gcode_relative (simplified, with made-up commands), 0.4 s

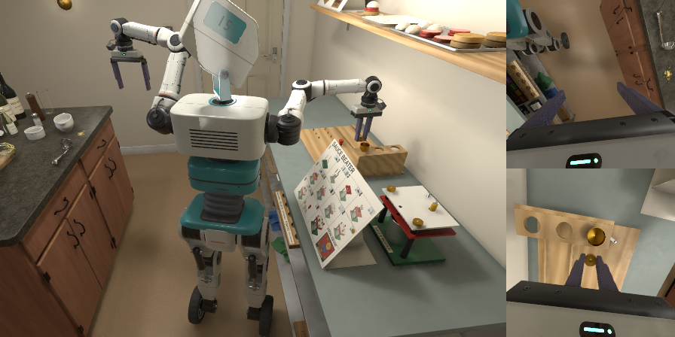R 397 -572 168, 0 0 -100, -34 94 0, 27. L 329 502 383, 0 0 -100, 0 100 0, 128. Base. Camera -906 -289 835, 81 15 -56, 18 -98 -1

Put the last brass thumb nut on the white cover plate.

T1 G91 G1 X-76.0 Y-33.8 Z30.4 A0.0 B0.0 C0.0 S0.0
